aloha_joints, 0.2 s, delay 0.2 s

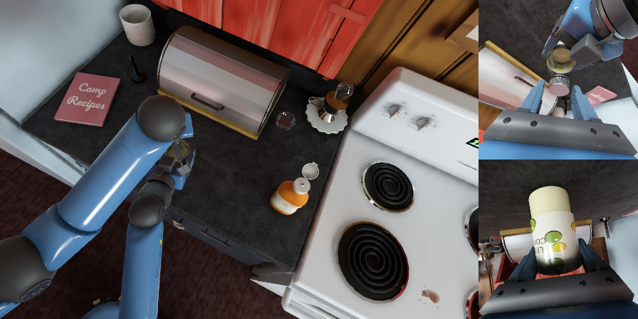R joints -26 34 71 -15 -41 16, 770 82 97, 87 25 -42, -27 96 0, 73. L joints -17 64 52 -21 -101 50, 769 83 203, 33 27 -91, -63 77 0, 52. Torso joints 670. Camera 530 -156 756, 41 10 -90, 44 -89 10
[-0.302, 1.123, 0.901, -0.365, -1.759, 0.870, 0.56, -0.456, 0.600, 1.231, -0.253, -0.714, 0.271, 0.78, 0.670]

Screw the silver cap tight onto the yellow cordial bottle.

[-0.307, 1.145, 0.853, -0.383, -1.761, 0.940, 0.13, -0.455, 0.599, 1.231, -0.250, -0.713, 0.272, 0.68, 0.670]
